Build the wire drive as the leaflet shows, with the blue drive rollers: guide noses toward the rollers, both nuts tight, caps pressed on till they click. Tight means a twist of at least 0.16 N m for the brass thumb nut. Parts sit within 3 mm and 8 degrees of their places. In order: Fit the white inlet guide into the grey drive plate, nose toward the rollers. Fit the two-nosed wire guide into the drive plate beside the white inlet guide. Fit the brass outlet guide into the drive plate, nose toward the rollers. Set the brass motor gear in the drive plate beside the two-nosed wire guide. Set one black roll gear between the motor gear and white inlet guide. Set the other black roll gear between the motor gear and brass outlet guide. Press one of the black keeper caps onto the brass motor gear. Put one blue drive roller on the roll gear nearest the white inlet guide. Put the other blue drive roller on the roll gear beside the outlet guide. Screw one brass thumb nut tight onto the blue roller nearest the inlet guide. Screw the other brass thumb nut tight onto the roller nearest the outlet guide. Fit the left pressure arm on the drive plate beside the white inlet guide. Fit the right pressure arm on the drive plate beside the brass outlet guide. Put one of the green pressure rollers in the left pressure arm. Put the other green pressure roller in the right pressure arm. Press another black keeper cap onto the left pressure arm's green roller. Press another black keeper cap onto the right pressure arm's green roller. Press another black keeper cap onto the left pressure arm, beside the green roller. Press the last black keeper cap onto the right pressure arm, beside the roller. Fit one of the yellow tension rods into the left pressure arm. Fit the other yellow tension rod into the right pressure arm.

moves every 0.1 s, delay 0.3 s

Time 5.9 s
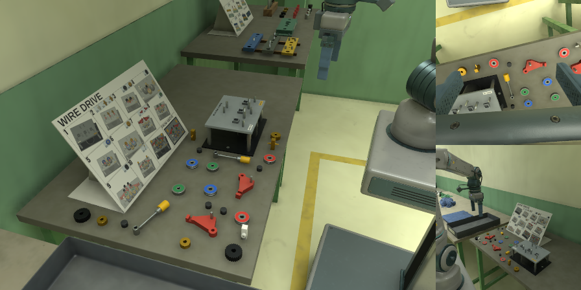C536 R563579435499600500455499410110e647504454

hold
B500500504
B500500515
B500500531
B500500546
R500500499 B500500558
B500500566
B500500571
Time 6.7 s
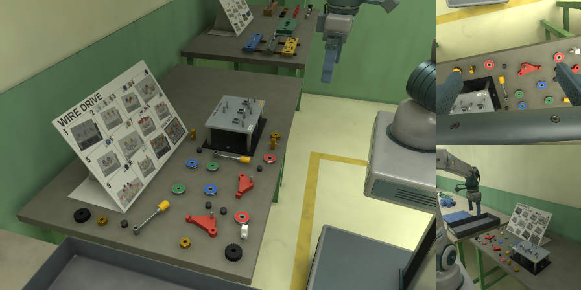C536 R563579429499600500461499408110e646504453

B500500572
R501500500 B500500571
B500500567
B500500559
B500500548
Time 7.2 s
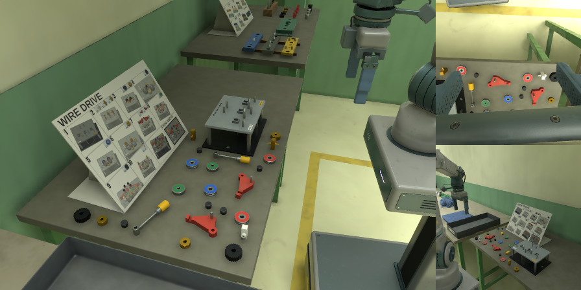C536 R570579406499600500485499401110e645504451

B500500534
B500500520
R499500501
hold
hold
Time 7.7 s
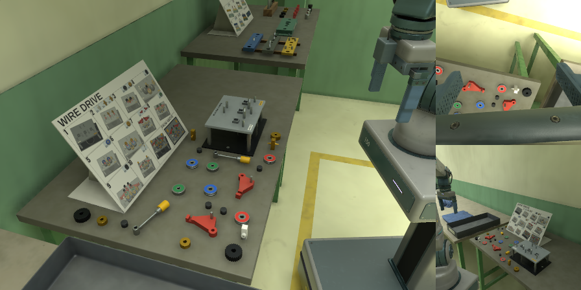C536 R579579391500600499504500400110e644504448

hold
hold
R488507499500497500460
R475516499500493500460
R462525498500488500460
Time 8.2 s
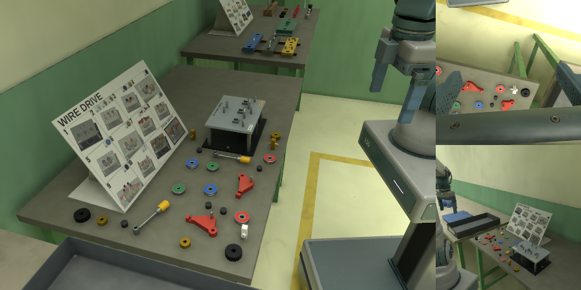C536 R579579391500600499504499400110e644504448

R455531497500483500460
R453534497500480500460
R453536497500479500500
R454537497500477500500
R455539497499476501500
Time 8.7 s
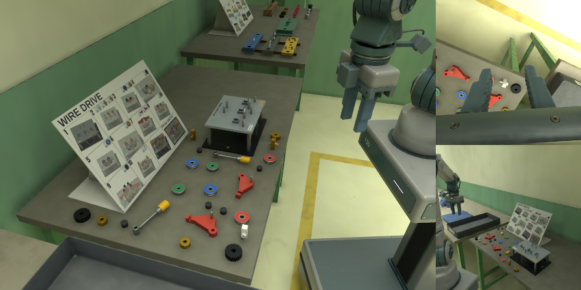C536 R562591390500600500525500403028e633504439

R457540497499475501500
R458541498500475500500
R460543497500475500500
R462546498499476501500
R466548498499477501500
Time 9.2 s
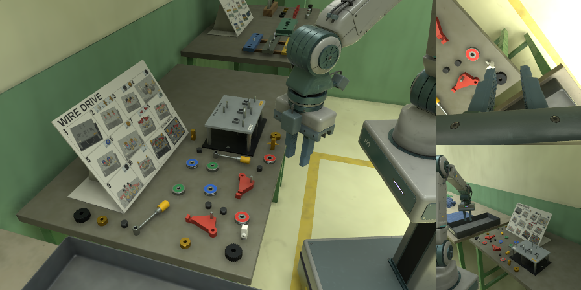C536 R537612388500600500564499424028e609511424

R469550498500478501500
R474552498500479501500
R480552499499482500500
R488544499499487500500
R495533499500491501500
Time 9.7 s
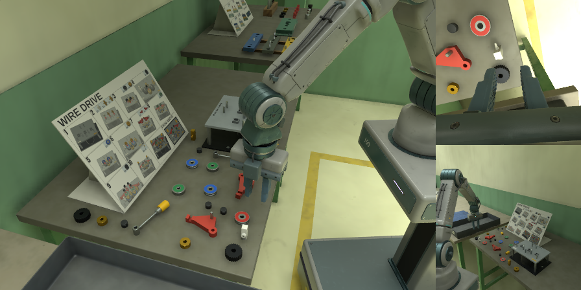C536 R518638388500600500591500458028e585527418

R499517499500495501500
R500506500
hold
hold
hold
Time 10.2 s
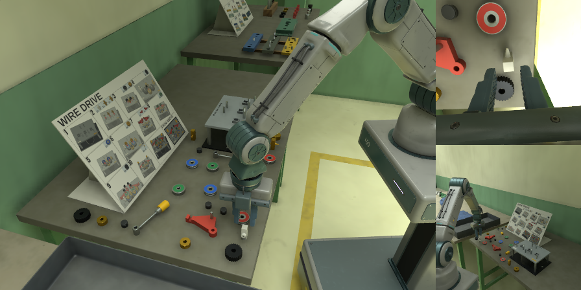C536 R514656387500600500597500476028e572539416

hold
R501512500
R501525500
R500527500500499500500
R500519500e495510494
R501510501
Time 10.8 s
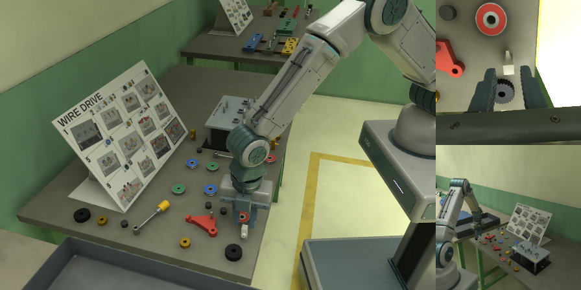C536 R514661387500600500597500476028e570542415

hold
hold
R500499500
hold
hold
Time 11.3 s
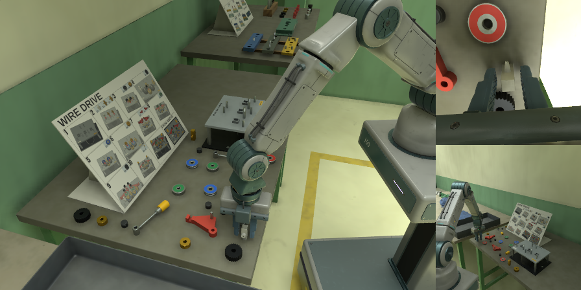C536 R514667387500600500597500477028e569545413

hold
hold
hold
R500500499500500500472
hold
R500500500
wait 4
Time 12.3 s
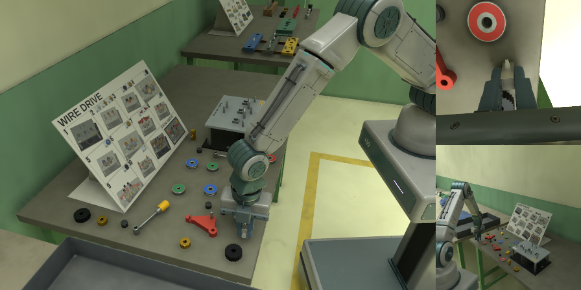C536 R514666387500600500597500476013e569545413

hold
hold
R500501501
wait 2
R500487502
R500472505500501500500
R500460517
R500457531
R499460543500501500500
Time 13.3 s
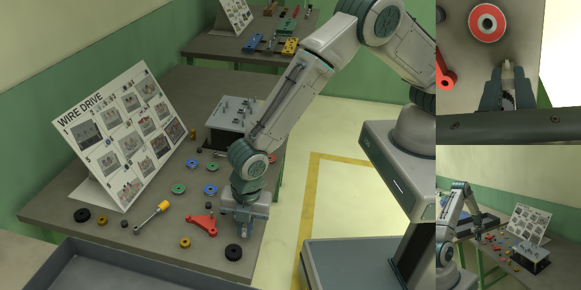C536 R514665387500600500597500476013e570544414

R499467549
R499475553500501499500
R499479556
R499482558500501500500
R499484558500502500500
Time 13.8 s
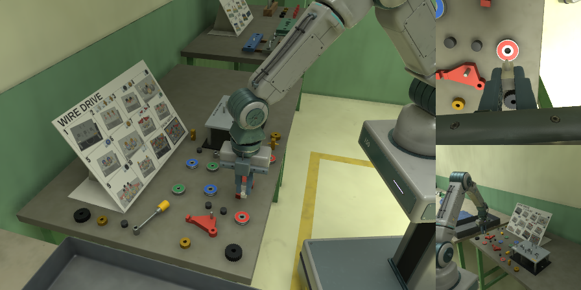C536 R514644405499600500597501475013e578529427

R499487557
R498489558
R499491559501501500500e504497520
R499492560500502500500
R498493560
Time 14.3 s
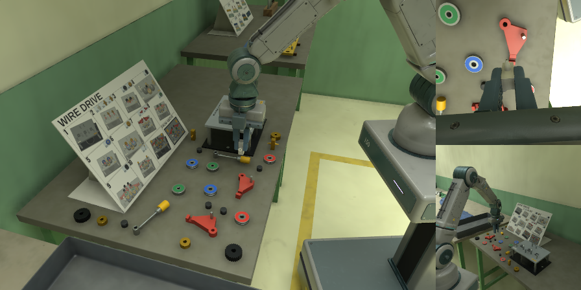C536 R514634437500600499596500472013e583523442

R499495560500501500500
R499498560501501500500
R499501557501501500500
R499506544
R499509529
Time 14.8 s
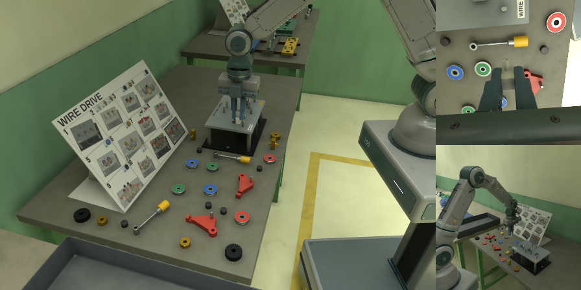C536 R513630469500600499596500471013e585523455

R500507514
hold
R500500499
R500500499
R500500500
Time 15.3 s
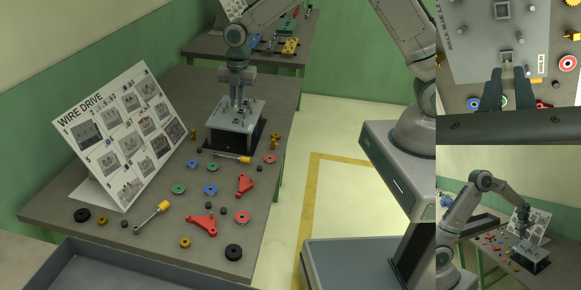C536 R513633490500600500595500470013e582526465

hold
R499504500
R498513499
R498518499
R500516499
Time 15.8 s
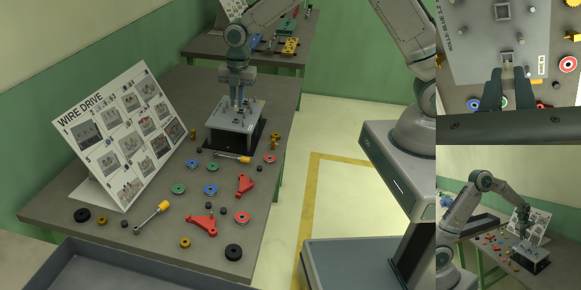C536 R513633490500600500595500470013e582526465

R501510499
hold
R500501500
hold
hold
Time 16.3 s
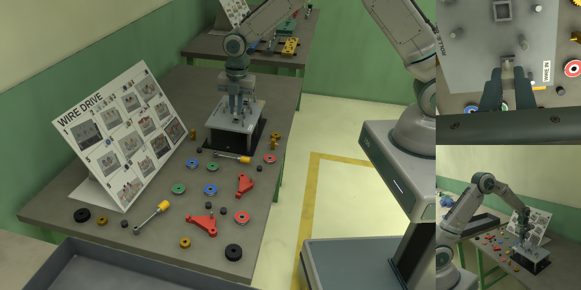C536 R513640490500600500595500470013e579529466

R500501501
R500502501
R500504500
R499504499
R500504499
R500505500
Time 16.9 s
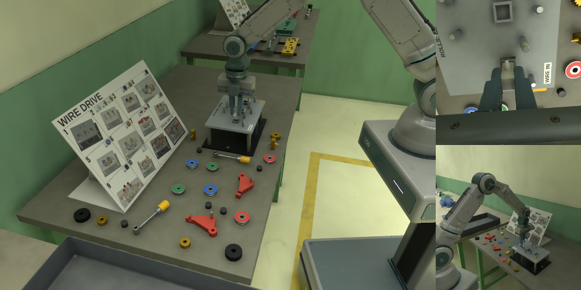C536 R513641490500600500595500470013e578530466

R500506500
R500505500
R500504500
hold
hold
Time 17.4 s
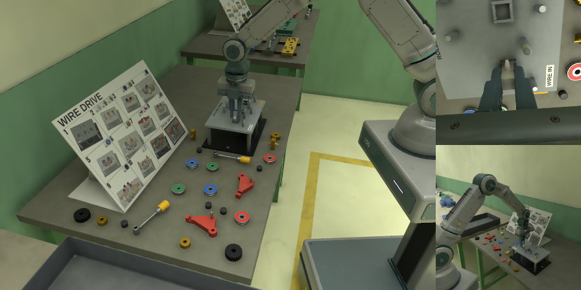C536 R512644490500600500595500470013e577531466

R500500500
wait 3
R500500500500500500515
R500500500500500500505
hold
hold
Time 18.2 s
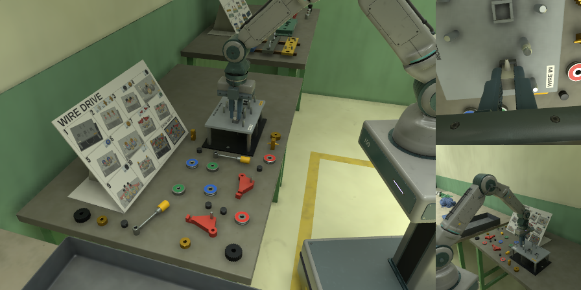C536 R512644490500600500595500470013e577531466

hold
hold
R500487500
R502475499500503500500
R516471496500514500500
R532476493500527500500
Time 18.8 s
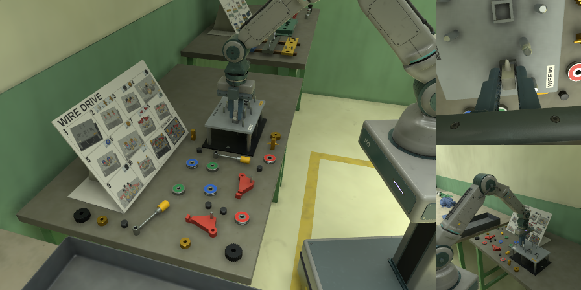C536 R512644490500600500595500470018e577531466

R542486490500538500500
R545499489500544500500
R542513489500547500500
R538522491500547499500
R530533493500547499500
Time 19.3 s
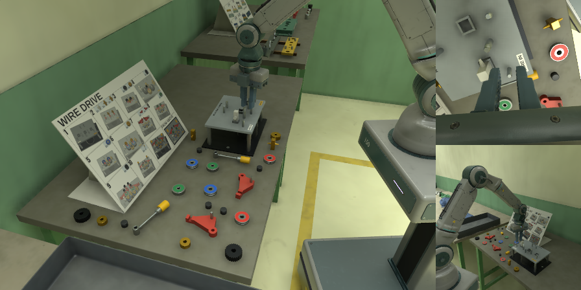C536 R524632487499600500578501437018e589520460

R522541495500546500500
R514541497500537500500
R507533499500526500500
R502519499500513500500
R500506500500504500500
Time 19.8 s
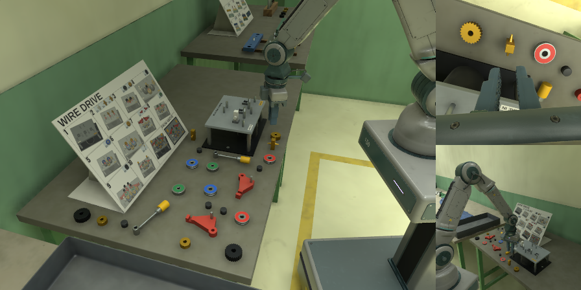C536 R543649482499600500493500400018e587521454

hold
hold
hold
hold
hold
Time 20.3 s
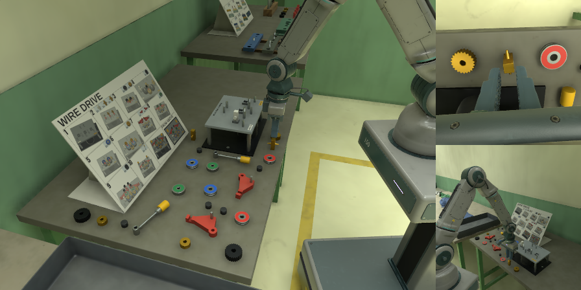C536 R544656482499600500476500403018e583523454

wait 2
R499513499500498499510
R498526499500496499500
R498527500
R501519501
R501510500
hold
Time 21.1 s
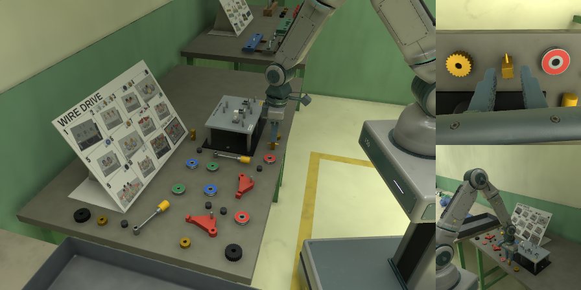C536 R544661481500600500479500402028e579527456

hold
hold
hold
R500500500500500500472
hold
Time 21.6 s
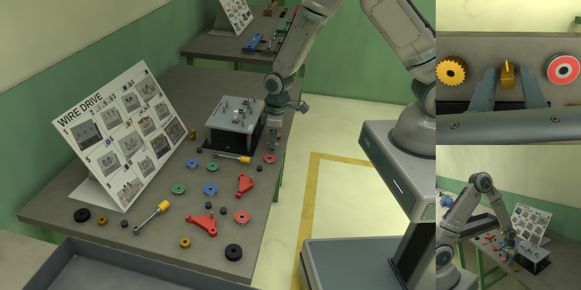C536 R544667482500600500479500402028e576530458

hold
hold
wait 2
R500487500500497500500
R500473500500493500500
R498458502500483500500
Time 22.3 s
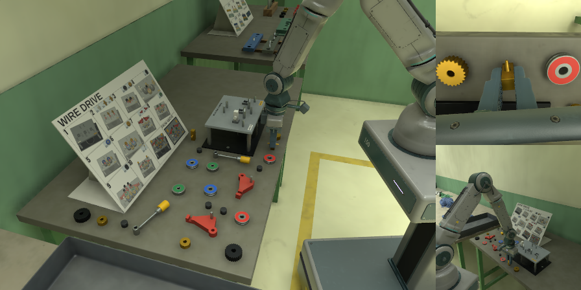C536 R544667482500600500479500402013e576530458

R494449505500473500500e532475494
R490446509500466500500e532478498
R485448513500461500500e528483504
R479452519499459500500e518491510
R473458524499458500500
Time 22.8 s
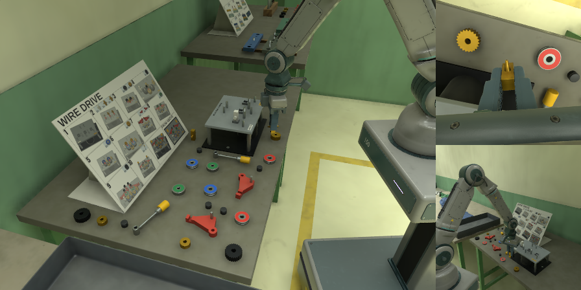C536 R542647483500600500511500401013e587521455

R467469529500458500500
R463481533500460501500
R464501532500465501500
R469519528500471501500
R481528516501482501500
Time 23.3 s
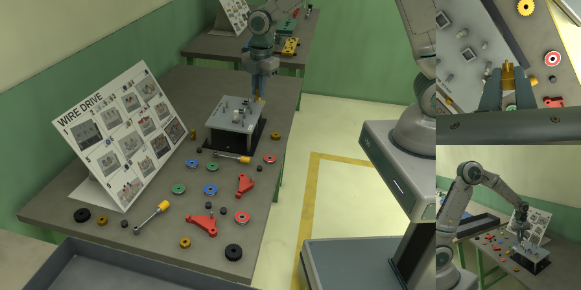C536 R528625496500600500578500437013e594517461

R493529505501492501500
R500526499500497501500
R501522499
R501513500
R500504500
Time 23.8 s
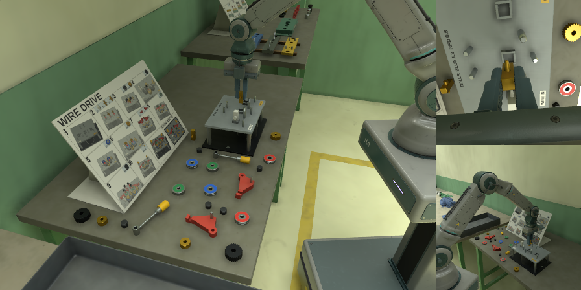C536 R518635505499600500595501470013e583528472

hold
hold
R501500501
R501501502
R500503502
R500504500
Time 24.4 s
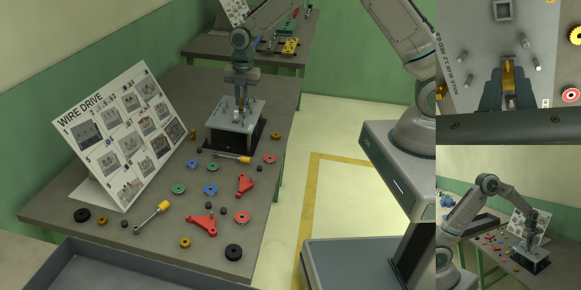C536 R518640505499600500596501470013e581530473

R500504499
R500504499
R500505500
R500505501
R500503501
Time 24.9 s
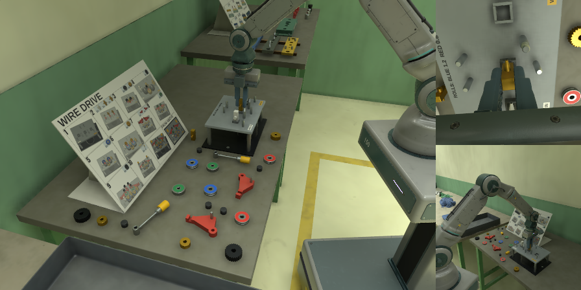C536 R518642506499600500595501470013e581531474

R500501501
hold
hold
R500500500501500500515
R500500500501500500505
R500500500
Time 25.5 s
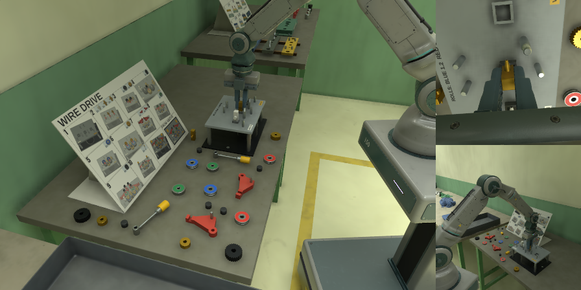C536 R518644506499600500595501470013e580532474

hold
hold
hold
R500488500
R499475499500501500500
R493466498500508500500
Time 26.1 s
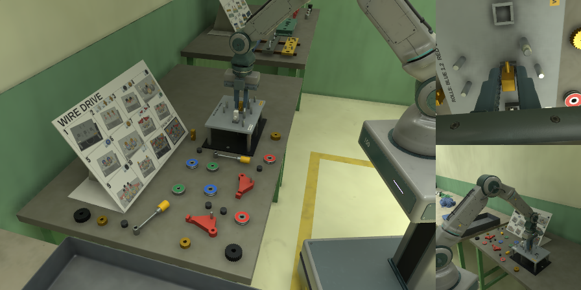C536 R518644506499600501595501470018e580532474

R483465496500518500500
R466473492500529500500
R453485489499537500500
R448499488499541499500
R450509488500543499500
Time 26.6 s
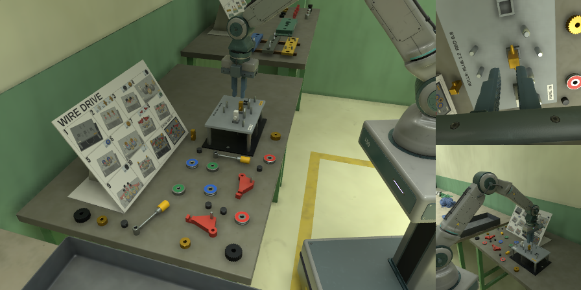C536 R514631505499600501591501458018e582528471

R454519488500544500500
R458528490500544501500
R465539492500542500500
R473546494500539500500
R485542496500530500500
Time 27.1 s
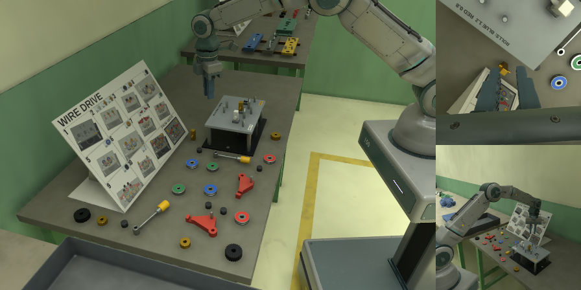C536 R488631499500600500536500407018e564545465

R494532499500519501500
R498516500500510501500
R500505500
hold
hold
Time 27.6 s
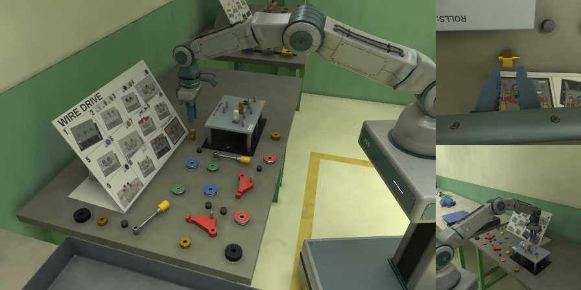C536 R476651496500600500475500403018e553567464

R499514501501501500510
R499526502501503500500
R499528501
R500520501
R501510500
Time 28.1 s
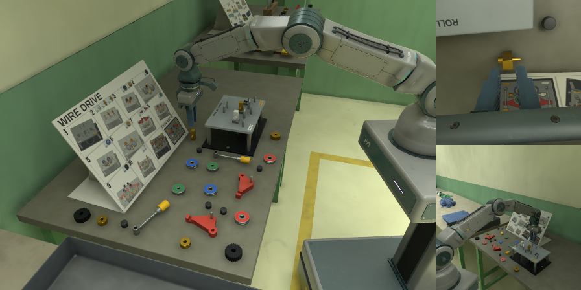C536 R476654496500600500471500404018e552569464

R500503500
hold
hold
R500500500500500500472
hold
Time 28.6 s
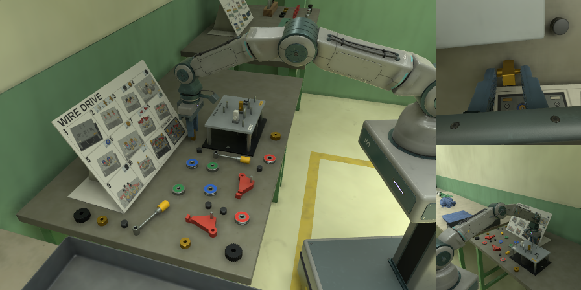C536 R475664497500600500469500405028e551574464

hold
hold
hold
hold
R501486500
R501471501
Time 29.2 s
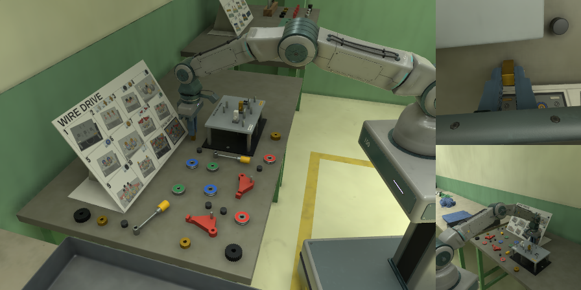C536 R475664497500600500469500405013e551574464

R502454502
R506446503e510470496
R511443506e513466496
R517445509e517464498
R526451515
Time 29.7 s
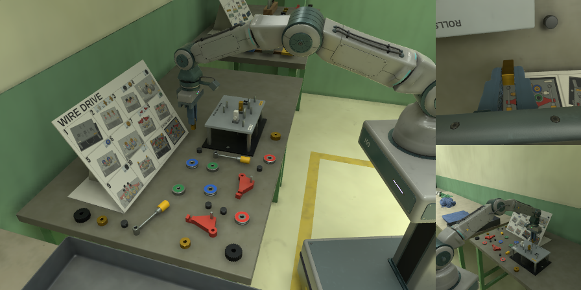C536 R476649497499600501469500405013e553567464

R535458519
R542469523500499500500
R548481525
R551494527
R551503527
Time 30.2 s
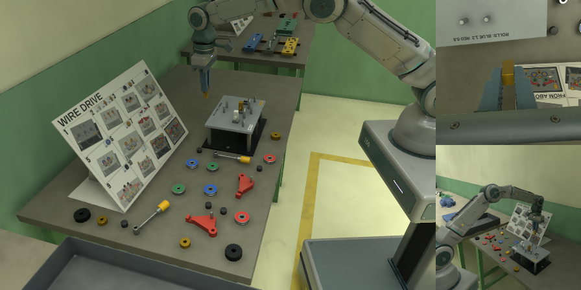C536 R490623504499600501469500405013e564546463

R548513526
R543520523
R529524515
R514526507
R504526502
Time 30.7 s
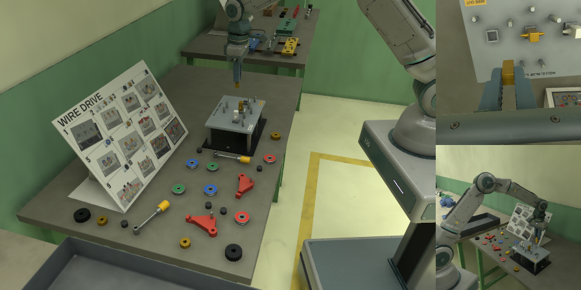C536 R519625520499600500470500405013e580529467

R501523501
R500513500
hold
hold
hold
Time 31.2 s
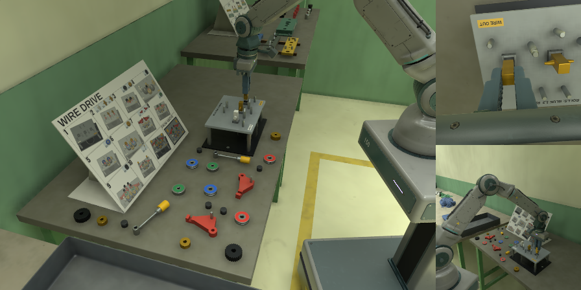C536 R523637522500600501470500405013e578532470

R500500500
R500502500
R500503500
R500504500
R499504500
R499504500
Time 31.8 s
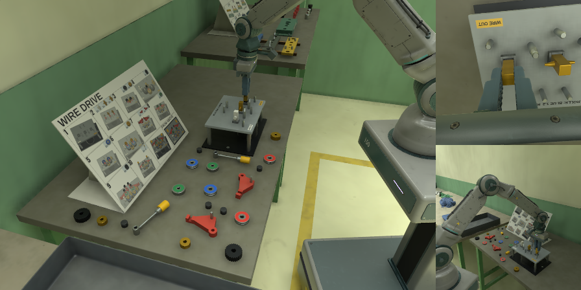C536 R523638521499600501470500405013e577533470

R500504500
R501505500
R500505500
hold
hold
